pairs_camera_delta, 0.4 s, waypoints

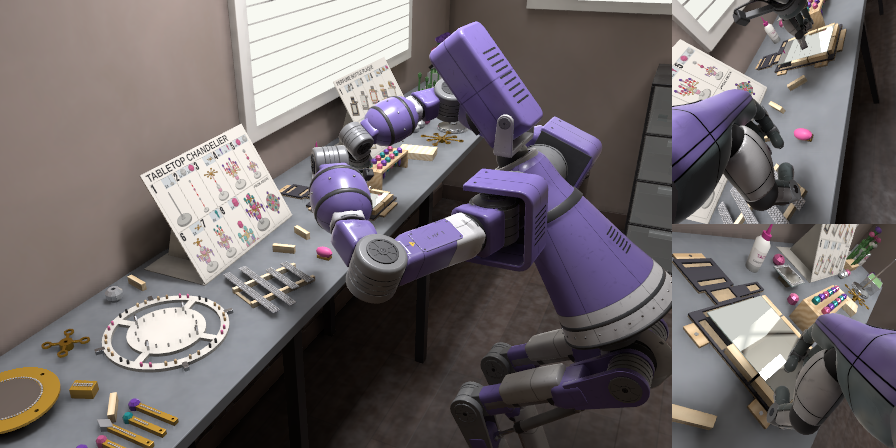R 56 -91 1845, 3 89 45, 12 -45 88, 10, tips 18 29 106, 18 65 108, 6 43 74, -10 40 66. L -14 2 1508, 3 89 45, 21 43 -88, 11, tips 17 -29 106, 18 -65 108, 7 -44 74, -10 -40 66. Base. Camera 827, -3 -89 -45

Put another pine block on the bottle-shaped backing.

R: position x=-46 y=+52 z=-43 rotation rx=-0.9 ry=-9.9 rz=-4.9 grip=-1 thumb thumb_x=+0 thumb_y=+0 thumb_z=+0 index index_x=+0 index_y=+0 index_z=+0 middle middle_x=+0 middle_y=+0 middle_z=+0 ring ring_x=+0 ring_y=+1 ring_z=-1 | L: position x=+0 y=+0 z=+0 grip=+1 thumb thumb_x=+0 thumb_y=+0 thumb_z=+0 middle middle_x=+0 middle_y=+0 middle_z=+0 ring ring_x=+0 ring_y=+0 ring_z=+0 | base forward=+0 left=+0 turn_left=+0.0
